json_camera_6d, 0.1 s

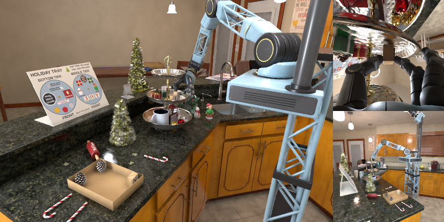R 85 -132 1534, -49 77 -41, 80 20 -57, 25, tips 0 -26 176, 30 95 176, 0 23 178, -30 94 176. Base. Camera 681, 1 -94 -35
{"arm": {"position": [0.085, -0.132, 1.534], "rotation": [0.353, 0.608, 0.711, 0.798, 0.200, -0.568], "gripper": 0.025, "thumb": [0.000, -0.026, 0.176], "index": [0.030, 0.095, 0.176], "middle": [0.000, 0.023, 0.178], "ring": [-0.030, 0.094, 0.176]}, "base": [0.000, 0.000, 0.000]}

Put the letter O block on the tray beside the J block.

{"arm": {"position": [0.085, -0.129, 1.535], "rotation": [0.353, 0.609, 0.711, 0.798, 0.200, -0.568], "gripper": 0.011, "thumb": [0.000, -0.017, 0.173], "index": [0.030, 0.094, 0.176], "middle": [0.000, 0.010, 0.173], "ring": [-0.030, 0.094, 0.176]}, "base": [0.000, 0.000, 0.000]}
